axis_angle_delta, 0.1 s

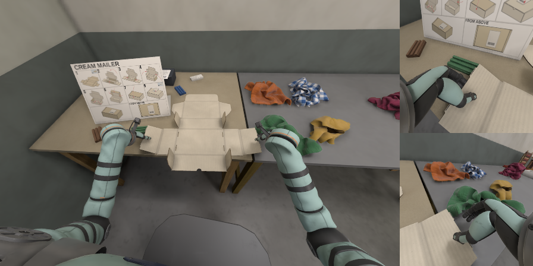R 541 -186 56, 36 37 -86, 63 -77 -6, 38, tips 13 14 105, 17 64 106, 3 64 105. L 475 345 28, 38 -49 -79, -40 -85 33, 2, tips 15 -28 103, 18 -47 104, 5 -37 101. Base. Head 10 44. Camera 152 14 553, 59 13 -80, 17 -98 -3

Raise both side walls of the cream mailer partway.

right position: 0.0 0.0 -0.1; rotation: 0.57 0.52 -0.64 0.1; thumb: 0.0 0.0 0.0; index: 0.1 0.1 -0.1; middle: 0.0 0.0 0.0
left position: 0.0 0.1 -0.3; rotation: 0.97 0.04 -0.22 0.9; gripper: 0.0; thumb: -0.9 -2.2 -1.0; index: -0.1 1.0 -0.4; middle: -0.1 0.4 -0.3
base: 0.0 0.0 0.0
